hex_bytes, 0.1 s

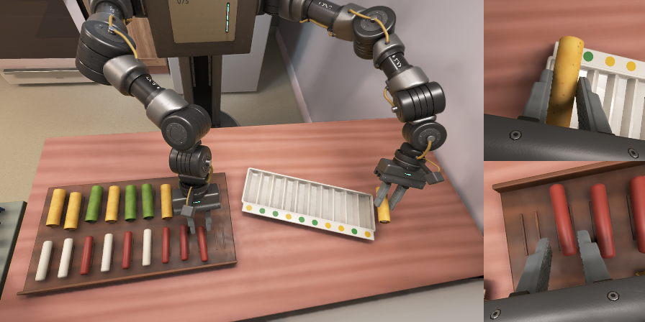R -43 659 164, 10 87 -49, -98 0 -20, 30. L 461 605 228, -11 82 -56, -98 0 19, 27. Base. Camera 725, 9 87 49, 99 -10 0

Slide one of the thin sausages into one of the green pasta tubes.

7FC7FF810800800800BAB7F78027FF800800800C98800800800
